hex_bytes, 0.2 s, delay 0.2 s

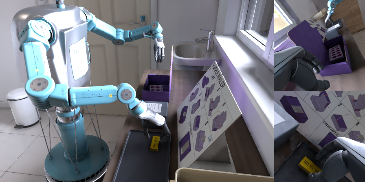R 51 545 654, 0 100 0, 98 0 -22, 39, tips 15 20 125, 21 74 126, 4 74 125. L 116 449 1295, -11 97 -22, -32 17 93, 30, tips 15 -24 125, 21 -69 126, 4 -70 126. Base. Camera 586, -2 46 89, 100 4 0

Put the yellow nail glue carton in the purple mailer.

7FD80285080080080097F800800800800800800800800800800800800800800800B00800800800800800800800800800800800800
